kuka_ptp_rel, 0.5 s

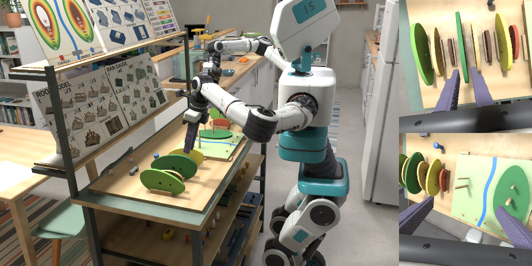R joints 121 33 -104 90 133 -68 56, 479 -32 1089, 3 50 -87, -6 -86 -50, 128. L joints 121 72 -103 115 -84 90 -141, 444 341 1019, 26 -1 -97, -6 -100 -1, 24. Torso joints 325. Base. Camera 8 1482 1574, 30 -88 -38, -95 -31 -4

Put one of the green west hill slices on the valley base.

L: PTP_REL {A1 -5.68, A2 0.10, A3 -2.08, A4 -0.01, A5 -4.71, A6 -6.09, A7 -0.05}
